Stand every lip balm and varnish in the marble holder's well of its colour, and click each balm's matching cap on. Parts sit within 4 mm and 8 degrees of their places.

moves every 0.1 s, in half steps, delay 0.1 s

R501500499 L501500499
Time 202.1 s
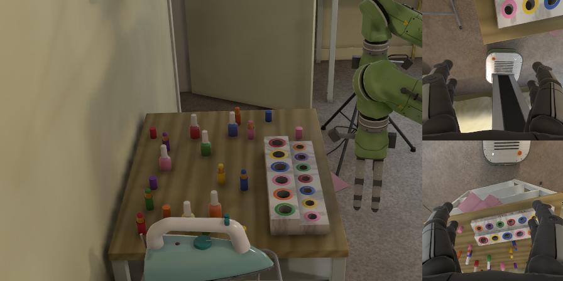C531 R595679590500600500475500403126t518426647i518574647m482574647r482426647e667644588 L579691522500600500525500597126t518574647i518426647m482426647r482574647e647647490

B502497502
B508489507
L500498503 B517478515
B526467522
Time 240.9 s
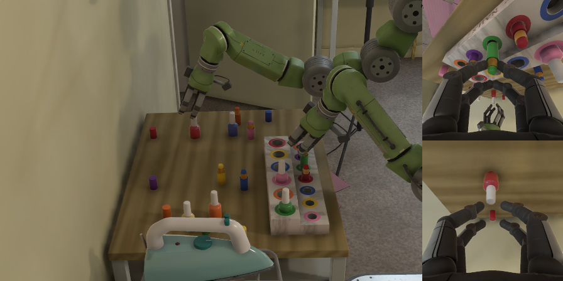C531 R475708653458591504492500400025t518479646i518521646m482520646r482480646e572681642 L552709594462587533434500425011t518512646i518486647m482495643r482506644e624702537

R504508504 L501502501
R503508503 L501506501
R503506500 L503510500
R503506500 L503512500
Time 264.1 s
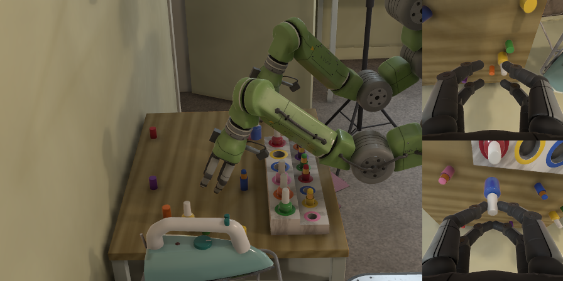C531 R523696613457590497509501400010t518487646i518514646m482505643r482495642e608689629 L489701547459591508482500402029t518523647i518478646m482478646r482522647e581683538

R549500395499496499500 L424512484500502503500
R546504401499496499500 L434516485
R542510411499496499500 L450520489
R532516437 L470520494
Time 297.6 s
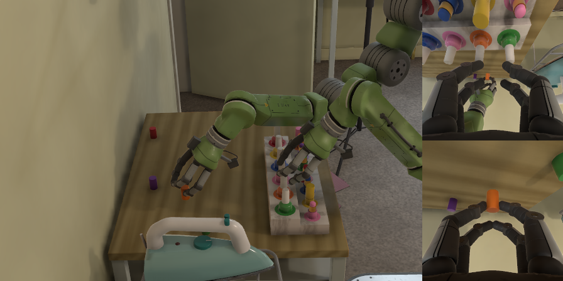C531 R476711566437577492513500401015t519485647i518516646m482506643r482494643e583684608 L538698549438578507489500401029t518523646i518477647m482478647r482522647e635698534

R590464562501522499500t500513495i500482493m500493497r500507497 L501500501
R590464562501522499500
R588464564501522499500
R588466564501522499500t500512495i500483493m500494497r500506497
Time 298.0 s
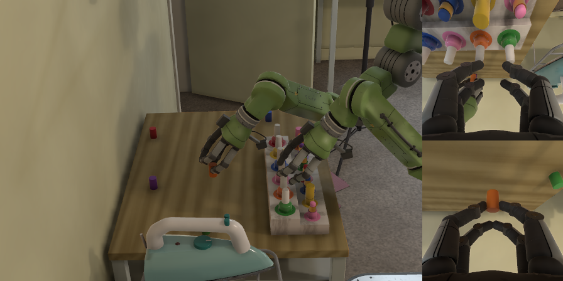C531 R495704579436577501498500400015t519485647i518516646m482506643r482494643e596690614 L538698549438578507489500401029t518523646i518477647m482478647r482522647e635698534

R588464564501522499500i500483494m500494498r500505498 L500498503
R588464564501522499500i500484494m500495498 L481492512
R588464564500522497500 L457484520
R588466564500522497500 L429480532500502500500
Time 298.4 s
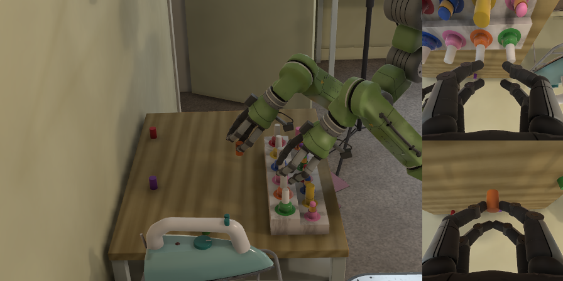C531 R513697592437577511483500401015t519485647i518517647m482506643r482494643e607692620 L535697551438578507489500401029t518523646i518477647m482478647r482522647e630698535

R588468564501522499500t500511496i500484494m500495498r500504498 L409482541499504501500
R591476564501522499500 L400494546
R591484564501522499500i500485494m500496498 L401508544500502500500
R591502564501522499500 L404518544500502500500
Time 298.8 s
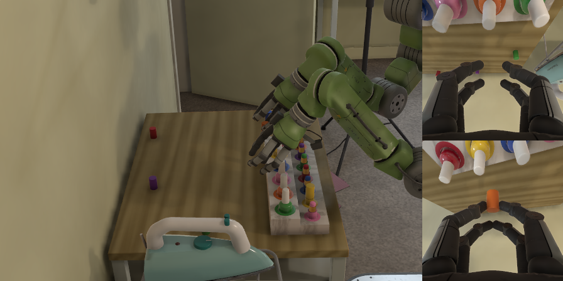C531 R531691605440577519469499405015t519485647i518517647m482506643r482494643e620692628 L516695559438578508487500401029t518523646i518477647m482478647r482522647e609696540

R590520562501522499500 L404522544500504503500
R581542557501520499500t500510496i500486495r500503499 L401526544
R567554549501516499500m500497499 L402528543501502501500
R543552533501512499500 L402528543501502501500
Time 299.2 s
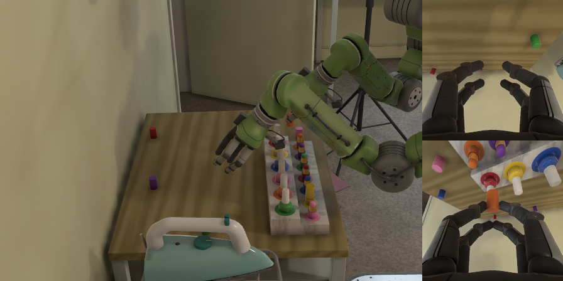C531 R549696617443577527456499410015t519485647i518517647m482506643r482493643e635695639 L495700568438578508486499401029t518523646i518477647m482478647r482522647e593693546

R523540516e531506526 L402528543
R510524504e516500512 L402530543500504503500e461488515
Re504498504 L402530543e436462522
R503500500 L404528541501504501500e429454524
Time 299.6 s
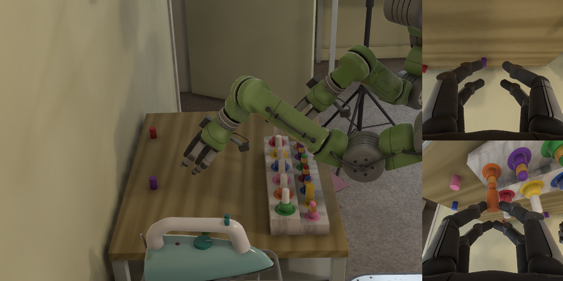C531 R553703621444578530453500412015t519485647i518517647m482506643r482493643e639696642 L474707577438578510484499401029t518523646i518477647m482478647r482522647e579687551

Re499498499 L404528541e426452526
L411534540501502501500
L420532535
L447532524
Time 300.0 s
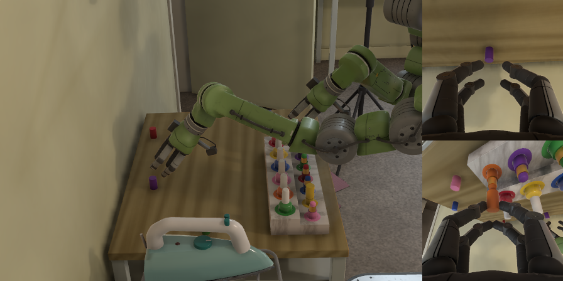C531 R553703621444578530453500412015t519485647i518517647m482506643r482493643e639696642 L454713586439579511482499402029t518523646i518477647m482478647r482522647e564676556

L472528512
L492516503501502501500
L500504500
hold
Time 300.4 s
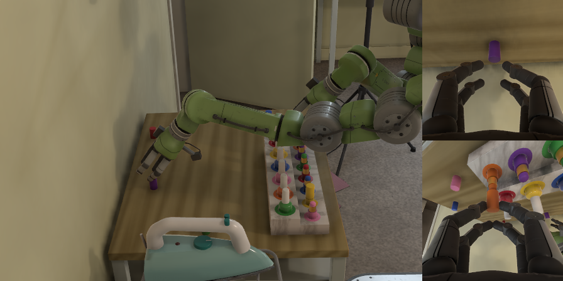C531 R553703621444578530453500412015t519485647i518517647m482506643r482493643e639696642 L448717588439578511481500402029t518523646i518477647m482478647r482522647e560673557

hold
hold
hold
R503500497
hold
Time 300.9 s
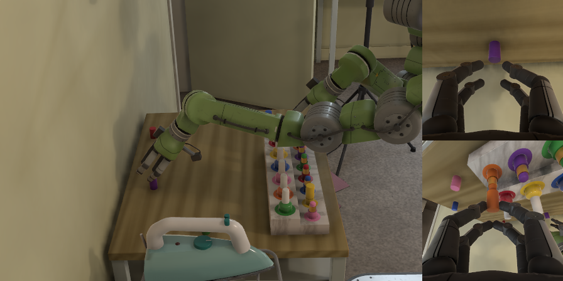C531 R553703621444578530453500412015t519485647i518517647m482506643r482493643e639696642 L448718588439578512481500402029t518523646i518477647m482478647r482522647e560674557

Ri500487496m500497499r500502499
hold
hold
Rt500509496 L500506497500500503500
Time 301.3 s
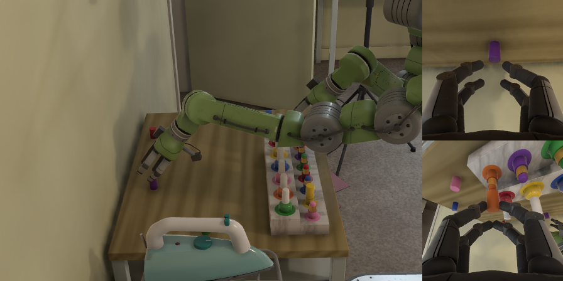C531 R553703621444578530453500412016t519485647i518517647m482506644r482493643e639696642 L448718588439578512481500402029t518523646i518477647m482478647r482522647e560674557

R503500500m500498499 L500514494
R503512500 L501516496
R501526499i500486495 L503510497
R501534499t500510496i500485494m500496498r500504498 L501508499
